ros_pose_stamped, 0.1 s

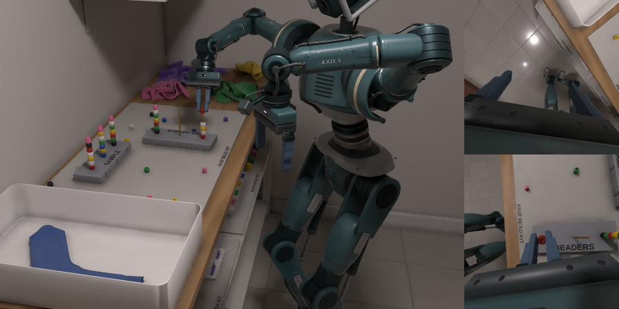R 360 -299 152, 26 43 -86, 87 -49 1, 16. L 427 311 278, 0 0 -100, 0 -100 0, 110. Base. Camera 942 1213 805, -37 -81 -46, -91 41 1
right_pose: {position: {x: 0.3602, y: -0.2988, z: 0.1522}, orientation: {x: -0.834, y: -0.487, z: -0.227, w: 0.127}}
right_gripper: {position: 0.0156}
left_pose: {position: {x: 0.4274, y: 0.3111, z: 0.2779}, orientation: {x: -1.000, y: 0.000, z: 0.000, w: 0.000}}
left_gripper: {position: 0.1100}
base: {forward: 0.0000, left: 0.0000, turn_left: 0.000}

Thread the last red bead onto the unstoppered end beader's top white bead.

right_pose: {position: {x: 0.3601, y: -0.2990, z: 0.1333}, orientation: {x: -0.834, y: -0.487, z: -0.227, w: 0.126}}
right_gripper: {position: 0.0067}
left_pose: {position: {x: 0.4277, y: 0.3112, z: 0.2777}, orientation: {x: -1.000, y: 0.000, z: 0.000, w: 0.000}}
